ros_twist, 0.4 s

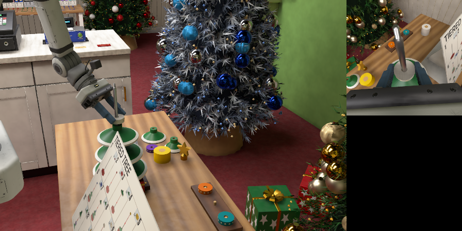R 470 14 978, 40 -65 -64, -86 -52 -1, 44. Camera 83 -911 1429, 49 77 -41, 84 -54 0

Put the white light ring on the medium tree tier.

twist: {linear: {x: -0.001, y: 0.001, z: -0.028}, angular: {x: 0.00, y: 0.00, z: 0.00}}
gripper: {position: 0.034}
